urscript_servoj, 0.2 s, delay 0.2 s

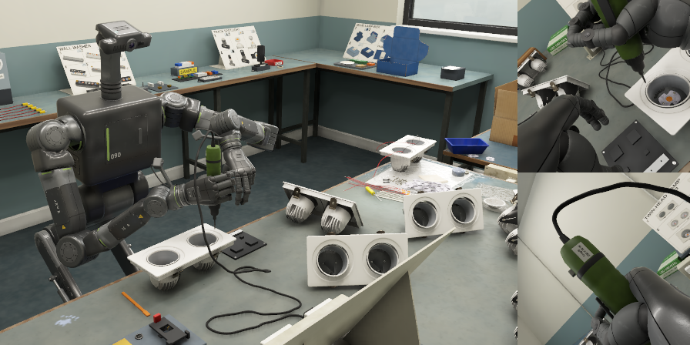R joints 29 5 -28 112 20 -20 78, 535 51 1032, 28 95 15, 89 -31 32, 0, tips 19 36 120, 19 45 118, 6 45 80, -10 41 76, -22 38 73. L joints 72 44 -54 126 56 -90 56, 457 121 920, -3 -9 -100, -97 26 0, 57, tips 15 -10 125, 23 -82 125, 6 -83 125, -10 -40 66, -21 -39 60. Torso joints 211. Base. Camera 1492 -877 1572, -63 68 -37, 73 69 1
servoj([0.5034, 0.0898, -0.4840, 1.9498, 0.3564, -0.3413, 1.3634]) # right
rq_move(255) # right
set_thumb([0.019, 0.036, 0.120]) # right
set_index([0.019, 0.045, 0.118]) # right
set_middle([0.006, 0.045, 0.080]) # right
set_ring([-0.010, 0.041, 0.076]) # right
set_little([-0.022, 0.038, 0.073]) # right
servoj([1.2544, 0.7744, -0.9476, 2.2031, 0.9780, -1.5699, 0.9719]) # left
rq_move(103) # left
set_thumb([0.015, -0.010, 0.125]) # left
set_index([0.023, -0.082, 0.125]) # left
set_middle([0.006, -0.083, 0.125]) # left
set_ring([-0.010, -0.040, 0.066]) # left
set_little([-0.021, -0.039, 0.060]) # left
set_torso([0.211])
set_base([0.000, 0.000, 0.0000])

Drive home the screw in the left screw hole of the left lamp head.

servoj([0.4896, 0.0983, -0.4866, 1.9631, 0.3537, -0.3424, 1.3598]) # right
set_thumb([0.020, 0.061, 0.109]) # right
set_index([0.020, 0.036, 0.113]) # right
set_middle([0.006, 0.043, 0.073]) # right
set_ring([-0.010, 0.040, 0.065]) # right
set_little([-0.021, 0.039, 0.059]) # right
rq_move(102) # left
set_index([0.023, -0.083, 0.125]) # left
set_middle([0.006, -0.082, 0.125]) # left
